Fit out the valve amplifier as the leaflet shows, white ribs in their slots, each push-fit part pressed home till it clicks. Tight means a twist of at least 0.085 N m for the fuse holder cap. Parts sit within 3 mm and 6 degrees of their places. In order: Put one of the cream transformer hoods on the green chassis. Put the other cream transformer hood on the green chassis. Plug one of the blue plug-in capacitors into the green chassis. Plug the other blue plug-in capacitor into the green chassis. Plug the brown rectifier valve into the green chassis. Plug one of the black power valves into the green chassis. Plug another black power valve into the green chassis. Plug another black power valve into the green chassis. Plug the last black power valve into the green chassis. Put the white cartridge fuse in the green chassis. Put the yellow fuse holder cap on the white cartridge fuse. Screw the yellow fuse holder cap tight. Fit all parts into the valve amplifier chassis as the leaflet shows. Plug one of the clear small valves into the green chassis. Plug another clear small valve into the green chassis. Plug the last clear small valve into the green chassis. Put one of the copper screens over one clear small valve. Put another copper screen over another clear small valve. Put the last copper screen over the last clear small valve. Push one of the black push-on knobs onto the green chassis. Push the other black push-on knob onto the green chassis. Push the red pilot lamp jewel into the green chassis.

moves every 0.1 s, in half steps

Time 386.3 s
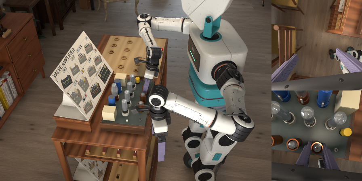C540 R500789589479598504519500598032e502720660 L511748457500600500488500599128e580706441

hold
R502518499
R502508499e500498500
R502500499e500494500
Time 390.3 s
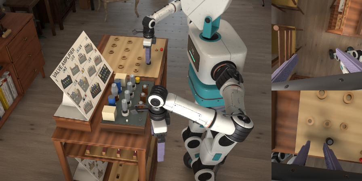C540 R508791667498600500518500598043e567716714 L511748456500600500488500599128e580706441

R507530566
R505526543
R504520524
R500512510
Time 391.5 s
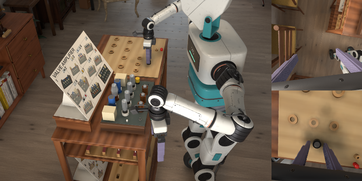C540 R509800678500600500518500598043e572715714 L511748456500600500488500599128e580706441

R498530501
R500520500
hold
hold
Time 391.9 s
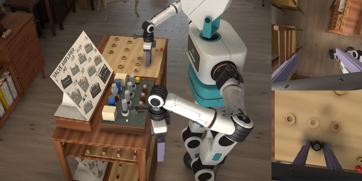C540 R509804678500600500518500598043e571716714 L511748456500600500488500599128e580706441

hold
R498500501500500500460
R500500500500500500460
R500500500500500500460
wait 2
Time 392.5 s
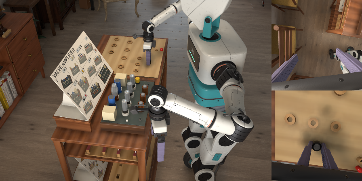C540 R509804678500600500518500598029e571716714 L511748456500600500488500599128e580706441

R500500500500500500471
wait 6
R499478498
R499456491
R499438474
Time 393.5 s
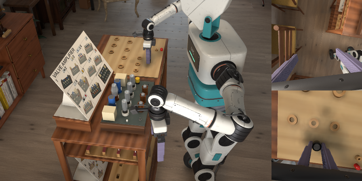C540 R508800677500600500518500598028e572715714 L511748456500600500488500599128e580706441

R495428455
R491432431
R491444414
R490458405
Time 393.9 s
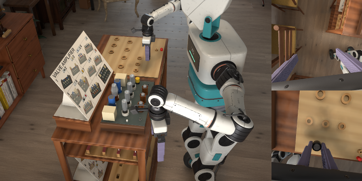C540 R507787666500600500518500598028e563717713 L511748456500600500488500599128e580706441

R488468399e408502476 Le498500501
R488476396e401496467
R487478397e400496458
R490482395e398498449
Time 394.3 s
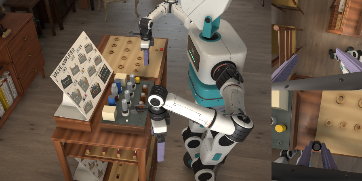C540 R505780644500600501518499598028e541717706 L511748456500600500488500599128e580706441

R487480394e402494439
R488478396e409488429
R490478395
R488480396
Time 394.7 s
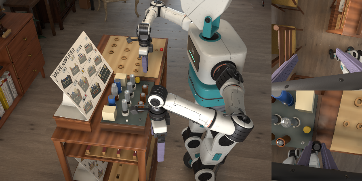C540 R502775618501600501518499598028e520715690 L511748456500600500488500599128e580706441

R487478394
R488480396
R488480396
R488478396
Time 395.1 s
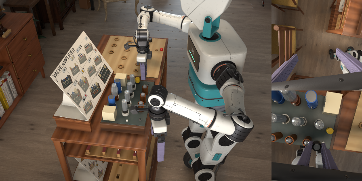C540 R500771598501600501518499598028e506712669 L511748456500600500488500599128e580706441

R488478396e466478402
R488480396
R488480396
R488480396
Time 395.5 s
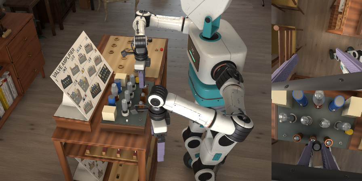C540 R497766573501600501518499598028e500708646 L511748456500600500488500599128e580706441

R488482396
R487490394
R488502396
R489524408
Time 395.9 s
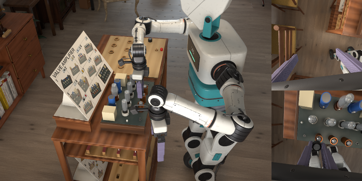C540 R495763553501600501518499598028e500707623 L511748456500600500488500599128e580706441

R489544422e516514428
R492560447
R494564470
R495552489
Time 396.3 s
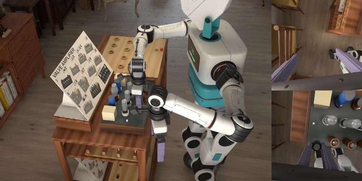C540 R493775537500600501518499598028e503712611 L511748456500600500488500599128e580706441

R498534497
R498518501
R500506500
hold
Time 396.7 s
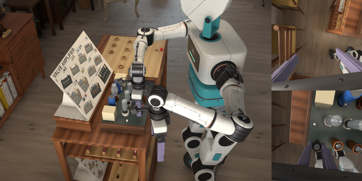C540 R493780537500600500518500598028e503714611 L511748456500600500488500599128e580706441

hold
hold
R500508500
R500516500
R501526502
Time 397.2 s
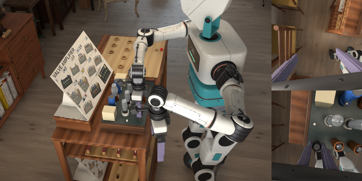C540 R493781537500600500518500598028e503715611 L511748456500600500488500599128e580706441

R500530500
R500532500
R500530500
R500526500
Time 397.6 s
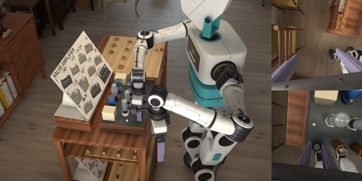C540 R493789537500600500518500598028e503719611 L511748456500600500488500599128e580706441

R500522500
R500522500
R500520500
R500524500e500506497
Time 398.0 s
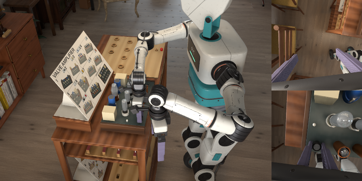C540 R493791537500600500518500598028e503721611 L511748457500600500488500599128e580706441

R500530500
R499530498
hold
hold
R499518498
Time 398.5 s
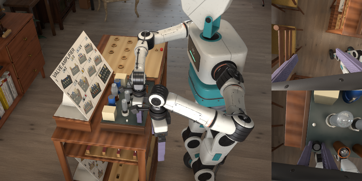C540 R493791537500600500518500598028e503720611 L511748457500600500488500599128e580706441

R500508500
R499500498
R499496498
hold
hold
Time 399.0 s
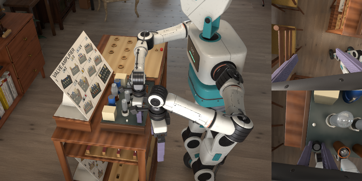C540 R493791537500600500518500598028e503720611 L511748456500600500488500599128e580706441

R499498498500500500511
hold
R499500498
hold
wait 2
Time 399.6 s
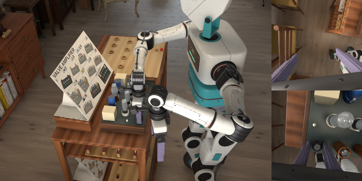C540 R493791537500600500518500598039e503720611 L511748456500600500488500599128e580706441

hold
hold
R501478502 Le502494499
R500454503
R499430513
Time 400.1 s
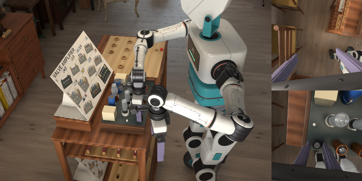C540 R493786537500600500518500598039e503717611 L511748456500600500488500599128e580705441

R502418528
R505420553
R507438576
R509462594e486478592
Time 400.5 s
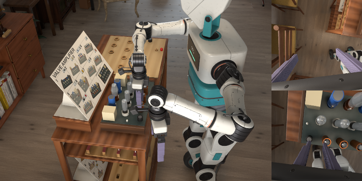C540 R494770548500600500518500598039e500710622 L511748456500600500488500599128e580705441

R510484605e491488606
R511502610
R511512610
R511516610
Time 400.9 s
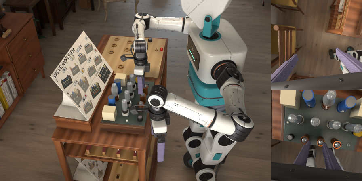C540 R496769571499600499518501598039e500709646 L511748456500600500488500599128e580705441

R511516610
R511516610
R511516610502500499503e539510605
R511516610e548504601
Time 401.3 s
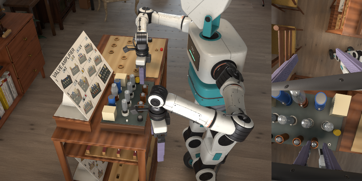C540 R498772591500600499518501598039e506712669 L511748456500600500488500599128e580705441

R511516610
R511516610
R510514608
R510514608
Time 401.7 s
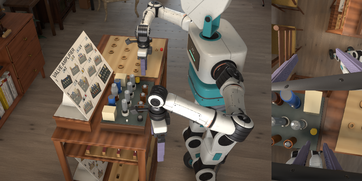C540 R500775618500600499518501598042e521714691 L511748456500600500488500599128e580705441

R510514608
R510514608
R510514608
R510514608
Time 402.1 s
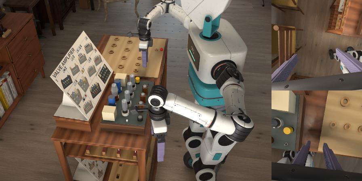C540 R503778642500600499518501598042e542716706 L511748456500600500488500599128e580705441

R511514610
R511514610
R510514608
R510514608
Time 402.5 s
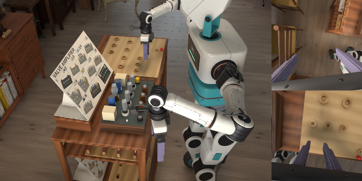C540 R505781665500600499518501598042e563715713 L511748456500600500488500599128e580705441

R510514608
R510512608e564500504 Le500498500
R512514608
R510514608
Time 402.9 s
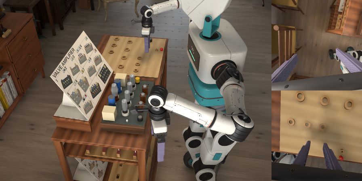C540 R507784689500600499518501598042e578715714 L511748456500600500488500599128e580705441

R510514608
R510512608
R510514608
R510514608e510504500
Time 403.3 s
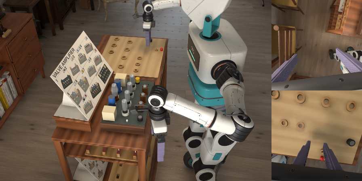C540 R509787713500600499518501598042e584714714 L511748456500600500488500599128e580705441

R510514608e500506500
R508514606e491502501
R511516602e487502502
R509522589
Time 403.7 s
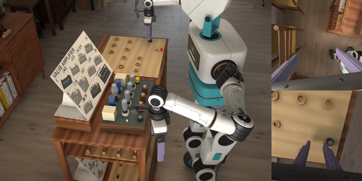C540 R512790733500600499518501598042e583715714 L511748456500600500488500599128e580705441

R505528570
R501530543
R499526520
R500514507
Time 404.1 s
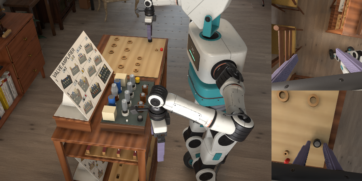C540 R513796746500600499518501598042e579715714 L511748456500600500488500599128e580705441

hold
hold
hold
hold
R502518499
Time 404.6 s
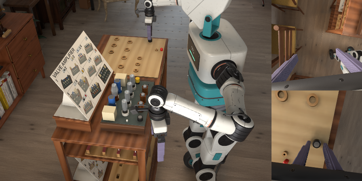C540 R513797747500600500518500598042e579715714 L511748456500600500488500599128e580705441

R503536498
R502536499
R500526500
R500514500
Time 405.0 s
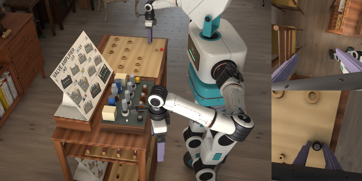C540 R513804746500600500518500598042e577715714 L511748456500600500488500599128e580705441

hold
hold
R500500500500500500460
R500500500500500500460
R500500500500500500460
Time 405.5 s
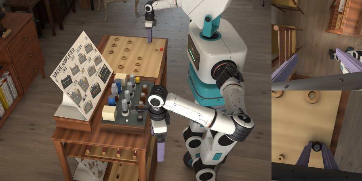C540 R513804746500600500518500598029e577715714 L511748456500600500488500599128e580705441

R500500500500500500468
hold
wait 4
R500484493
R500468478
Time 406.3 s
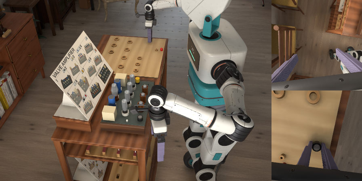C540 R513802745500600500518500598028e578715714 L511748457500600500488500599128e580705441

R498468448
R496476420
R496480403e526500499
R494482394e516504499
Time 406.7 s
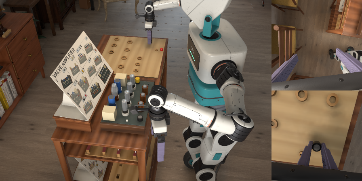C540 R512797727500600501518499598028e584714714 L511748456500600500488500599128e580705441

R493484393e509502499
R495484391
R495484391
R495484391
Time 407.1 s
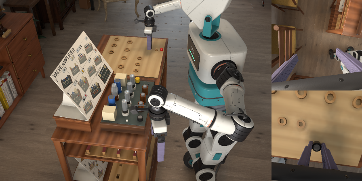C540 R511793704500600501518499598028e585714714 L511748456500600500488500599128e580705441

R494484390
R492484391
R493484393
R493484393
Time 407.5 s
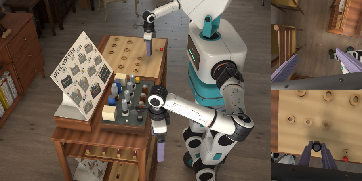C540 R509790680500600501518500598028e577714714 L511748456500600500488500599128e580705441

R495484391
R495482391
R493484393
R492484391
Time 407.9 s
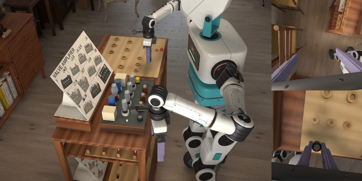C540 R508786657500600501518499598028e561716713 L511748456500600500488500599128e580705441

R495484391e398502473
R495482391e395496461
R493482393e394496450
R495484391e394496440
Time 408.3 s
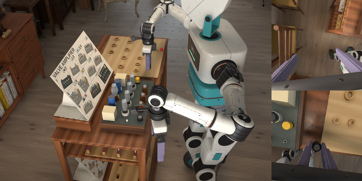C540 R507782633500600501518499598028e538716704 L511748456500600500488500599128e580705441

R493484393
R494484394
R495486406
R497490422
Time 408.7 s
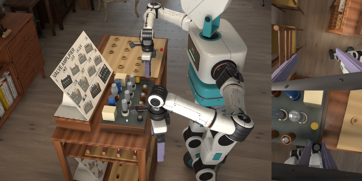C540 R506779612500600501518499598028e518715687 L511748456500600500488500599128e580705441

R498500448
R498508470
R498508487
hold
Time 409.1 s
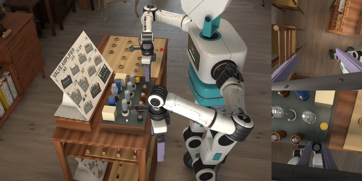C540 R505780606500600500518500598028e512716680 L511748456500600500488500599128e580705441

hold
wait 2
R500508500
R500516500
R500526500
